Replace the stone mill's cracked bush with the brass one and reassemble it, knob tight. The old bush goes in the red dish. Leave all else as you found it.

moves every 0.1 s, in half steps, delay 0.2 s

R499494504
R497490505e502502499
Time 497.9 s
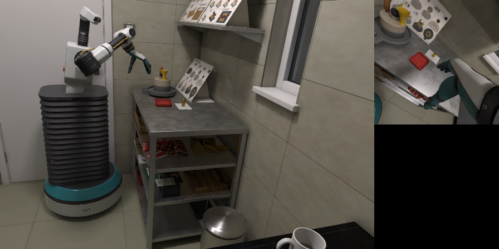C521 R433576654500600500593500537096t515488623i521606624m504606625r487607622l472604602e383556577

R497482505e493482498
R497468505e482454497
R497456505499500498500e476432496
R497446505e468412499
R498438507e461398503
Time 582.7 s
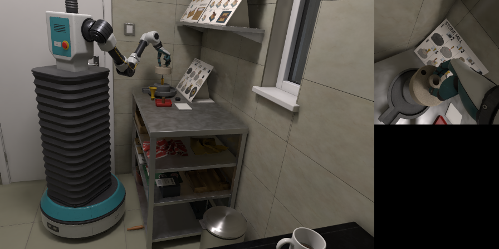C521 R462578749499600500580501559034t516523625i524572625m506573625r490543556l478542551e406578684

R495504495505500503500
R495510495
R497508497
R498514499
R496520499
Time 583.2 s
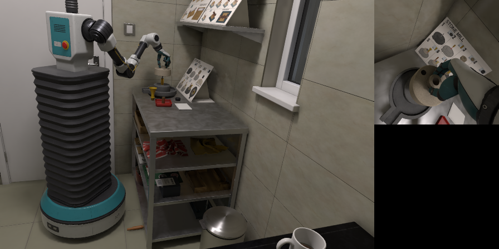C521 R461581749498600502580501559034t516523625i524572625m506573625r490543556l478542551e405580682

R496520499
R496518499
R498522499
R498530499t503544480i497476492m500476490
R497538497
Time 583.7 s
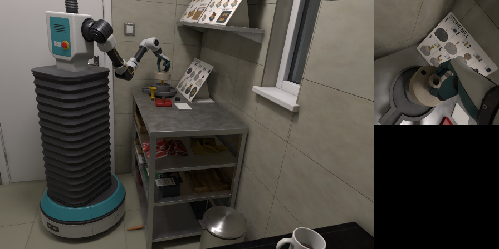C521 R461589749498600502580501559034t516523625i524572625m506573625r490543556l478542551e404583679

R495536497
R495528497
R496516499
R498502499
hold
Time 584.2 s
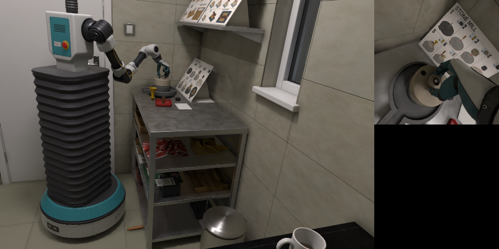C521 R461600749498600502580501559034t514523624i523572625m506573625r490543556l478542551e402587674

hold
R498506499t502524493i499488497m500487496
Rt500501500i500500501m500500501
Rt500498500i500503500m500503500
Rt500497500i499504500m500504500
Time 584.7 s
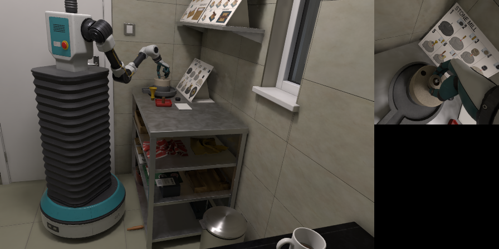C521 R461600749498600503581499559035t514522625i524572625m506573625r490543556l478542551e402588674

Rt500489499i500510499m500511500r500499502l500499501
Rt501485499i500512500m500516500r501497503l500500503
Rt501486499i500506500m500516500r500498506l500499503
Rt501496500m500513500r500499504l501498506
R495494497t500503501
